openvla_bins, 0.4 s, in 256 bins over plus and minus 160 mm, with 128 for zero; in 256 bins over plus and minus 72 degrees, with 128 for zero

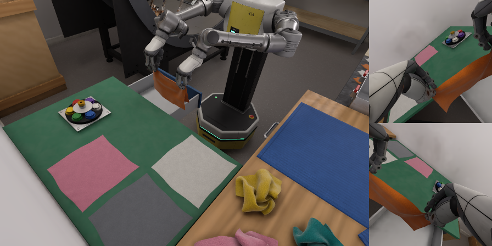R -150 -281 1120, -7 71 70, -67 49 -56, 0, tips 18 45 133, 26 60 135, 6 58 134, -12 47 60. L -5 -176 1028, -7 70 71, 72 -45 53, 0, tips 18 -47 133, 26 -60 136, 6 -57 134, -11 -47 60. Base. Camera 1593, 6 -70 -71

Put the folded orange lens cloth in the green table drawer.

125 100 159 128 128 127 0 128 128 128 128 128 128 128 128 128 128 128 128 126 99 159 128 128 127 0 128 128 128 128 128 128 128 128 128 128 128 128 128 128 128
